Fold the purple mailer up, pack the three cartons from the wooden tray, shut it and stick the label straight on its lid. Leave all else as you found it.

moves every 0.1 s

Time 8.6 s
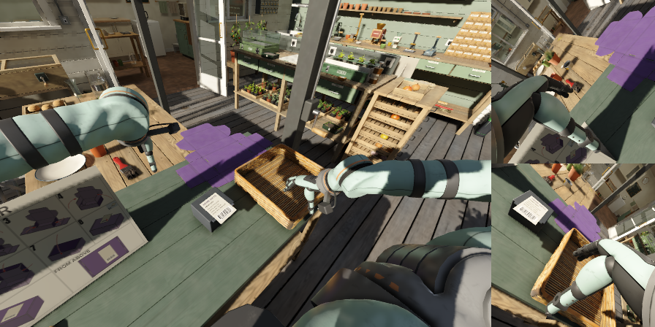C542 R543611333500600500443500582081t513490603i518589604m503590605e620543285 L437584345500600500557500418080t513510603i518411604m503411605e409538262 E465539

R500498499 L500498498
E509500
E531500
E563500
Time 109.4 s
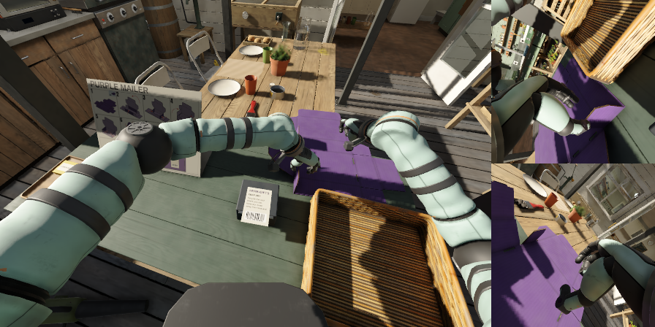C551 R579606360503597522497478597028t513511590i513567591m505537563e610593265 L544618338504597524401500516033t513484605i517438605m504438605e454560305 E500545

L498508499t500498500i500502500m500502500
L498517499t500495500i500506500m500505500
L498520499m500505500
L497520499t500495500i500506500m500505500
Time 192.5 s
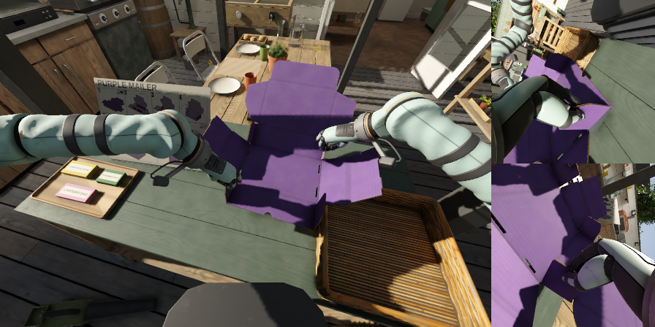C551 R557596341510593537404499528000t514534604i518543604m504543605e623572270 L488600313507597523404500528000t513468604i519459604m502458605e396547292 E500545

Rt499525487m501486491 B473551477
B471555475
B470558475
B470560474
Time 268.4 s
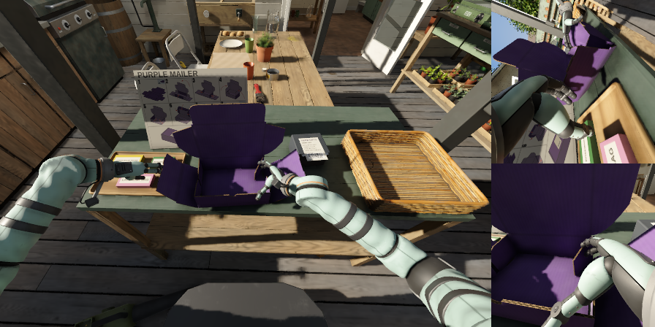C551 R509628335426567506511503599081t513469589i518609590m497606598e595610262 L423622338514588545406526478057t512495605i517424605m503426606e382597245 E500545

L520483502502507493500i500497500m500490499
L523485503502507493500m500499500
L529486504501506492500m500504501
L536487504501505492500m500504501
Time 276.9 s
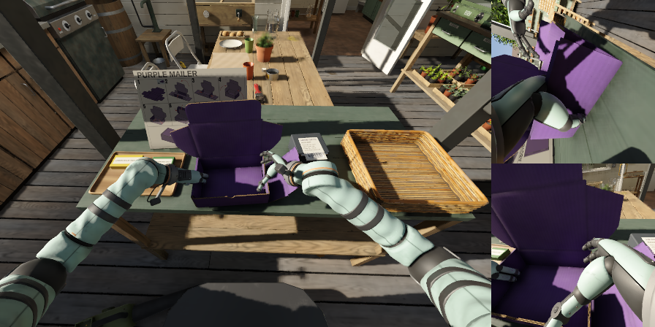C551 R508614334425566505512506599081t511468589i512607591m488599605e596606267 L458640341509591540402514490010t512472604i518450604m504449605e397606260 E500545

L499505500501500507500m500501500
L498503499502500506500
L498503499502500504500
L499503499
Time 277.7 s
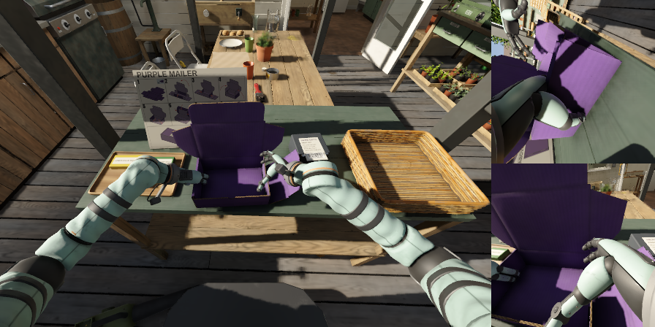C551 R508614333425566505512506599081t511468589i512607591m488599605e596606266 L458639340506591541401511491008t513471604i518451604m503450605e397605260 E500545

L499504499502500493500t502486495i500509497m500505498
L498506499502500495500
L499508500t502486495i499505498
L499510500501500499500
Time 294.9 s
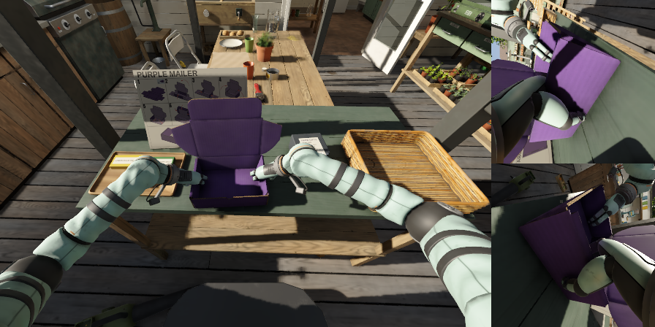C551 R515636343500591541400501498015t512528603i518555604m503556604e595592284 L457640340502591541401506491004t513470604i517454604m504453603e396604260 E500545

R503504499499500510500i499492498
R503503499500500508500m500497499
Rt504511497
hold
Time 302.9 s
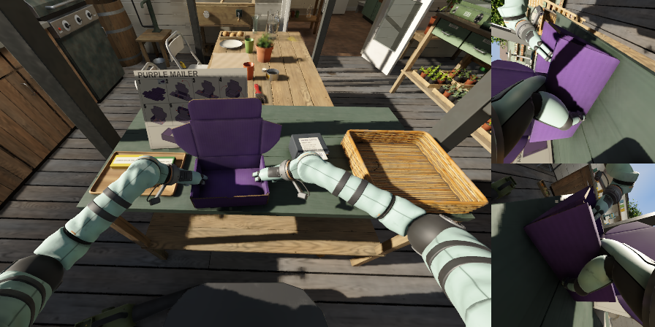C551 R515640344485591539401484500011t510528604i517550604m504552604e597596280 L457640341502591541401506490004t513470604i518454604m504453604e397605261 E500545

Rt503504499i501504501
Rt503504500
Rt503503500i500502501
Rm500501501
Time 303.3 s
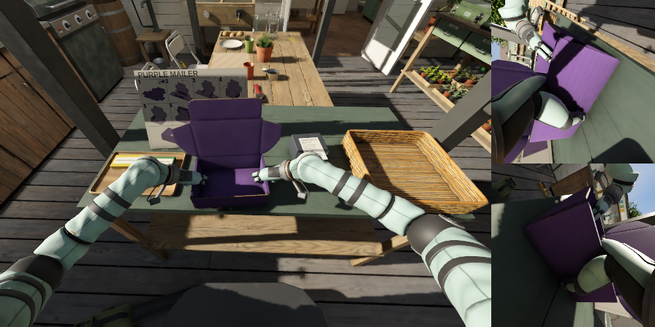C551 R515640344485591539401484500015t511526604i518554605m504554604e596596280 L457640341502591541401506490004t513470604i518454604m504453604e397605261 E500545

Rt502503499i500501500
R503513501502499500500i500501500
R502509500502499498500
R501505500502498496500
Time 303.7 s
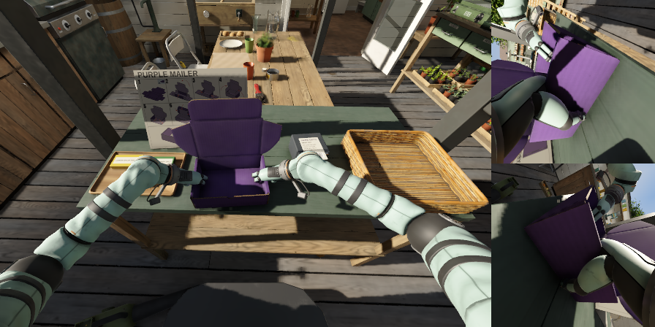C551 R515640344487591539401486499016t511526604i518555605m504555605e596596280 L457640340502591541401506490004t514470604i518454604m504453604e397604261 E500545

R500503499502499494500
R500501498502500494500
R500500498502499496500t501502500
hold
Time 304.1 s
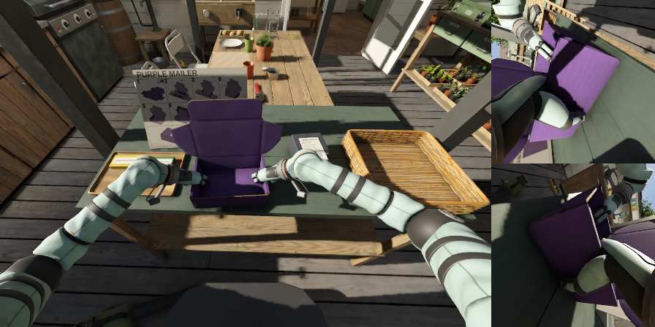C551 R515640342493592539400493498015t512527604i518555605m504555605e596594281 L457640340502591541401506491004t514470604i518454604m504453604e396604260 E500545

hold
hold
hold
Rt501503499
hold
hold
hold
hold
hold
hold
hold
hold
hold
hold
hold
hold
hold
hold
hold
hold
hold
hold
hold
Lt503475488i499508497
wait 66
Lt504475488i499509496
hold
hold
hold
hold
hold
hold
hold
hold
hold
hold
hold
hold
hold
hold
hold
hold
hold
hold
hold
hold
hold
hold
hold
hold
hold
hold
hold
hold
hold
hold
hold
hold
hold
hold
hold
hold
hold
hold
hold
hold
hold
hold
hold
R500500499501500501500t501500500i500501501m500501500 L500500499501500498500t502485495i500505498m500504498
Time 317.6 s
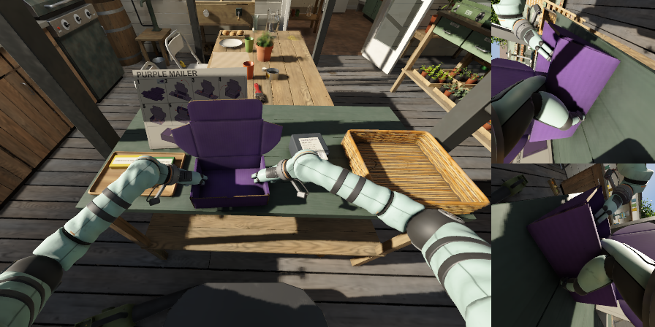C551 R515640342493591540400493498015t512527604i518555605m504555605e596594280 L457640340502591541401507491004t513470604i518454604m504453604e396604260 E500545

R499500500501500502500t500491501i500509501m500509500 L499500498t500499500i500501500m500501500
R499499500t500479501i500518501m500516501 L499499498501501498500t500501500i500499500m500499500
R500498499t500476500i500521500m500519500 L499498499t500501500i500498500m500498500
R500496499m500515499 L499497499t500501500i500498500
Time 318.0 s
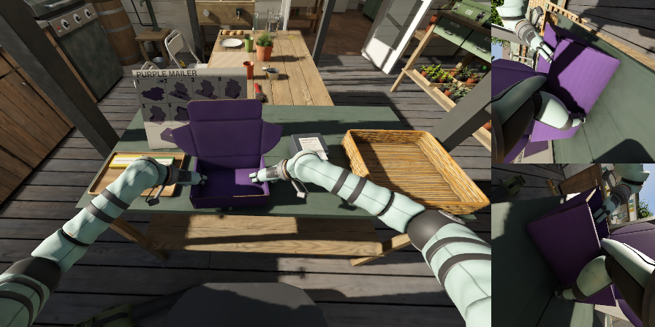C551 R514640342491591540400491498053t513507605i518573606m504572606e596594280 L457640339504591541401508491009t513473604i518452605m504451604e396604259 E500545

R500494499i500507499m500509499 L500495499t500502500i500497500m500497500
R500492499 L500491499t500508499i500492500m500492500
R500488499 L500487499t500513500i500486501m500486501
R500476499 L501476499t500517500i500482501m500485501e497494505
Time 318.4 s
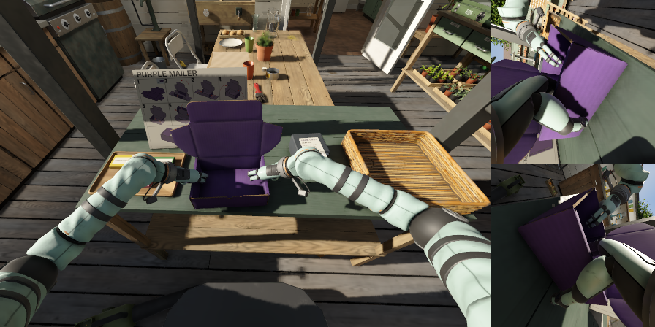C551 R514635342491591540400492498064t513501604i518577605m504578605e597593280 L457635339504591541401509491028t513481604i518441605m504441605e395603259 E500545

R501464499 L501465499t500518500i500480500m500484501
R500459499 L500459499t500516500i500483500m499483500
R501459499 L499460499500499500500
R506461498498501501500 L496464498499497499500
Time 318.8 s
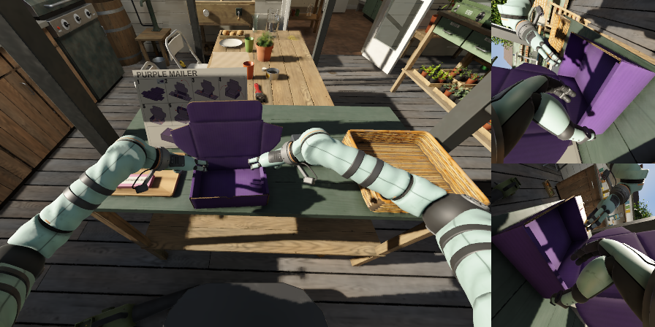C551 R515618342491591540400491498064t513501604i518577605m504578605e600585284 L457619339504591542401509490064t513499604i518422606m503423605e391597263 E500545

R513463495497502503500 L492469497498495499500
R526468491495505507500 L486481495497490498500
R538474488493507510500 L481492494496484497500e490498487
R543477486492507511500 L479497493495482496500e491501484
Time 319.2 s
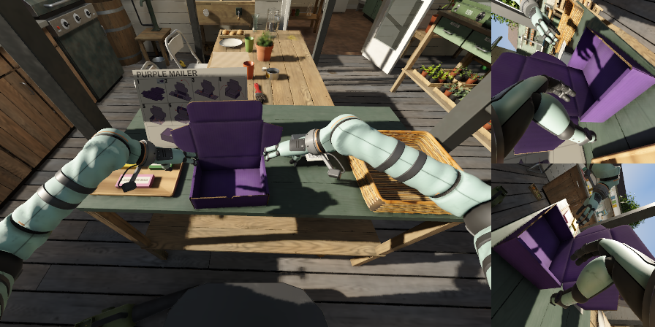C551 R527606338484593534402481507064t513501604i518577605m504578605e611577279 L450612337500593537405511472066t513500604i518422606m503421605e385592261 E500545

R541479487492507511500 L478498493495482496500e491499484
R526487492 L477499494495483497500e491498484
R509496498498502502500 L476500495495483497500
R500499500 L476501496495482497500
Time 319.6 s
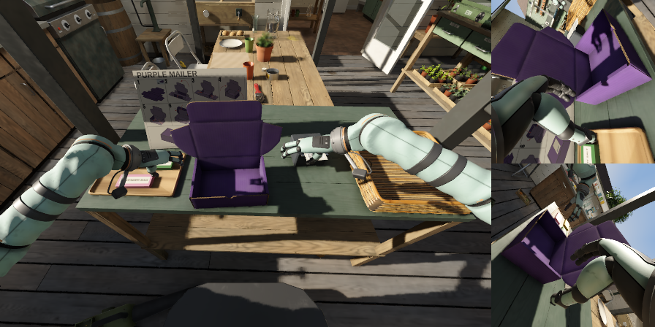C551 R536602336478593529405474514064t513501604i518577605m504578605e619573271 L439613335496596529417513447066t513500604i518422606m503421605e381591254 E500545

R499499500500500500500 L477501496496482497500
L478500496496482497500
L479501496495483497500
L479502498495483497500
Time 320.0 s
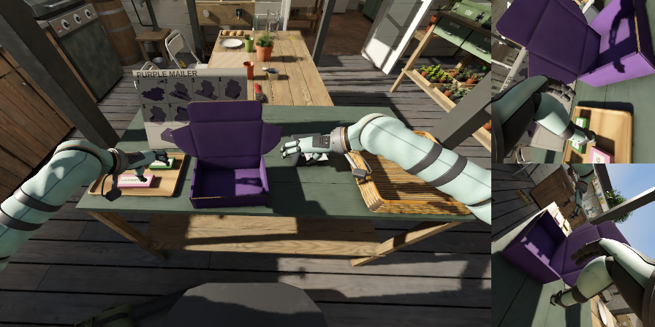C551 R536601336478593529405474514064t513501604i518577605m504578605e619573271 L431614333495597522432513428066t513500604i518422606m503421605e378590248 E500545

L478503500495482497500
L476505502495482497500
L473507504495482497500e500503495
L473509506496482497500e502505498
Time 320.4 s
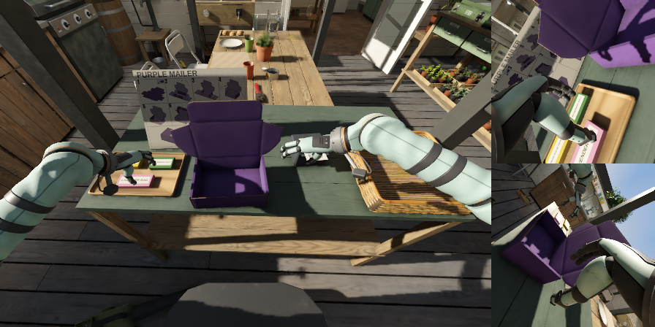C551 R536601336478593529405474514064t513501604i518577605m504578605e619573271 L418617335495599512458509410066t513500604i518422606m503421605e377589245 E500545

L474511508496483497500e503505501
L475511510495483497500
L476511511495482497500
L476512511496482497500
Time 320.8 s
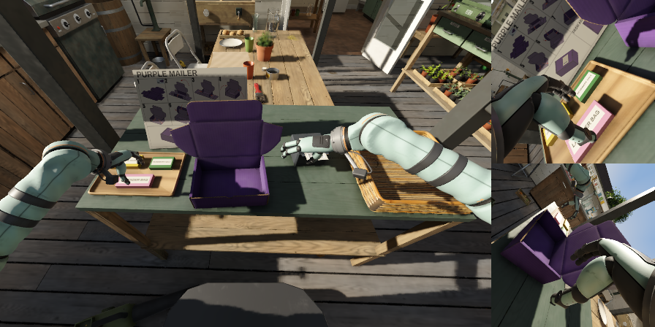C551 R536601336478593529405474514064t513501604i518577605m504578605e619573271 L409622338498600504481504402066t513500604i518422606m503421605e378591246 E500545

L477511510496484498500
L486506506497490499500
hold
hold
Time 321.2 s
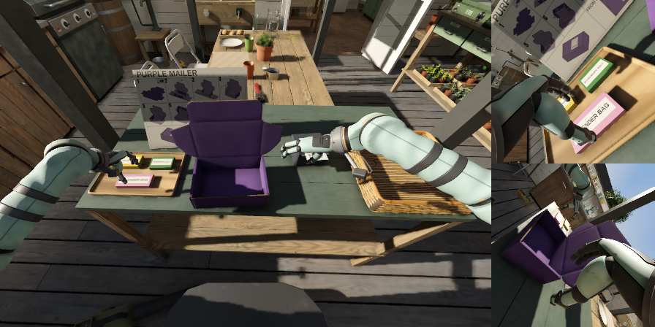C551 R536601336478593529405474514064t513501604i518577605m504578605e619573271 L402625341500600500496500400066t513500604i518422606m503421605e379591248 E500545

hold
hold
hold
R501500499 L500499499
hold
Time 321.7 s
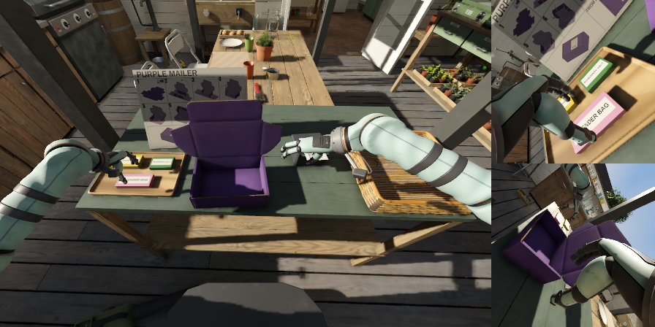C551 R536602336478593529405474514064t513501604i518577605m504578605e619573271 L402626341500600500496500400066t513500604i518422606m503421605e379591248 E500545

hold
hold
L498509499500498500500
L496521499500497500500
L496523499501497500500
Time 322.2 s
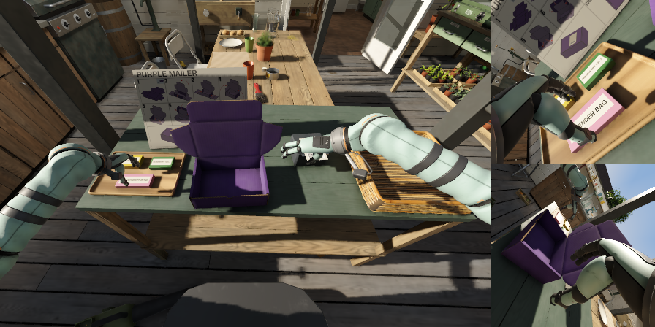C551 R536602336478593529405474514064t513501604i518577605m504578605e619573271 L401630341500600500498500400066t513500604i518422606m503421605e380594248 E500545

L496521498
L498519498
L500515499
L500508499
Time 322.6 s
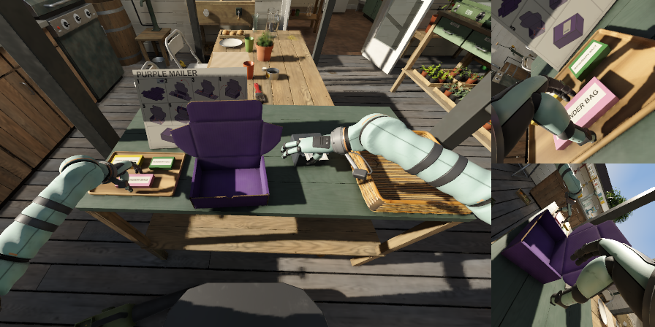C551 R536602336478593529405474514064t513501604i518577605m504578605e619573271 L400639341500600500500500400066t513500604i518422606m503421605e383597246 E500545

hold
L500499499
hold
Lt500496500i499502500m500503500
Lt500490500i499507500m500509500
Lt500488500i500511500m500512500
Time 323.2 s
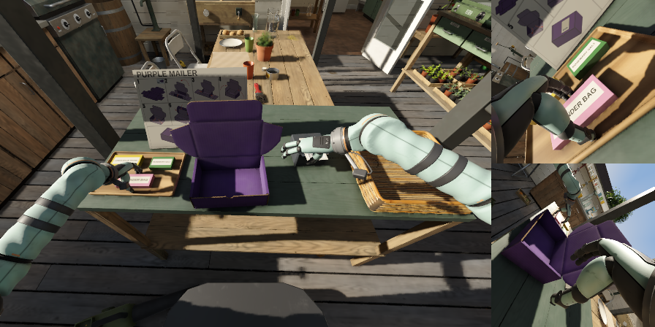C551 R536602336478593529405474514064t513501604i518577605m504578605e619573271 L400640341500600500500500400060t513497604i518424606m503424605e383598246 E500545

Lt500494500i500510500m500507500
Lt500496500i500503500m500505500
Li500499500m501500500
Lt500492500i500502500m500501500
Lt501488499i500505499m500502499
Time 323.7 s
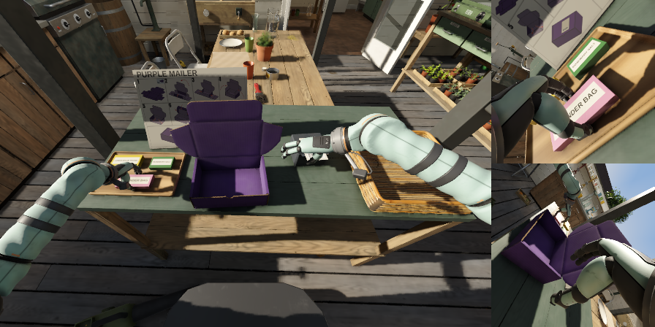C551 R536602336478593529405474514064t513501604i518577605m504578605e619573271 L400640341500600500500500400049t513491604i518429606m503430605e383598246 E500545

Li500506499m500503499
Lt501489499i500507499m500505499
Lt500489499i500508500m500506500
hold
hold
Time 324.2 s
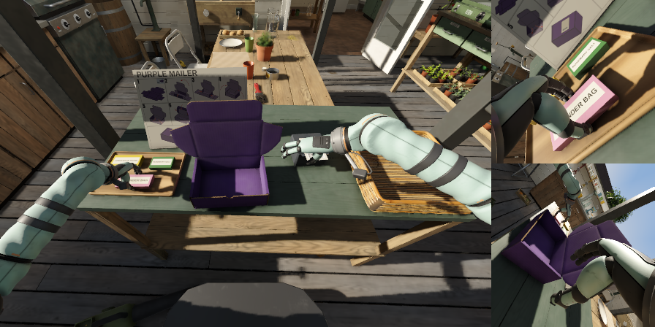C551 R536602336478593529405474514064t513501604i518577605m504578605e619573271 L400640341500600500500500400047t513490604i518431605m503430605e383598246 E500545

hold
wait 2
L501497499
L501487499
L502477499
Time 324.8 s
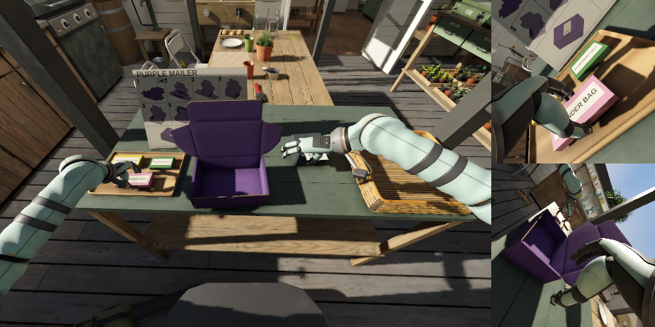C551 R536602336478593529405474514064t513501604i518577605m504578605e619573271 L401637341500600500500500400047t513490604i518431606m503431605e382597246 E500545

L510475496500504500500
L520476492500509500500e497494502
L531479488500514500500e498496502
L538483486500517500500e499497504
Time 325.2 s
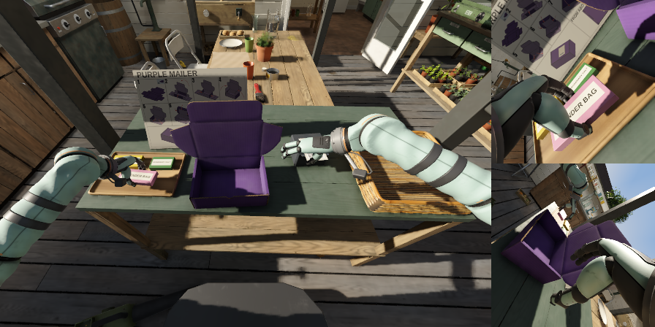C551 R536602336478593529405474514064t513501604i518577605m504578605e619573271 L409629338500600501488501401047t513490604i518431606m503431605e380594246 E500545

L541485486500519500500
R501498499 L542485487500519500500
L542486489499519499500
L542487491499519499500
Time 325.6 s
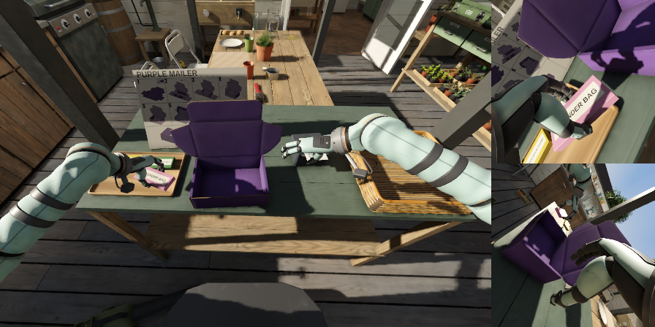C551 R536602336478593529405474514064t513501604i518577605m504578605e619573271 L429622333500600500457500410047t513490604i518431606m503431605e380592250 E500545

L541488495500519500500
L541488498500519500500e512502524
L540489500500519499500e515503526
L540489501500519499500e517501528
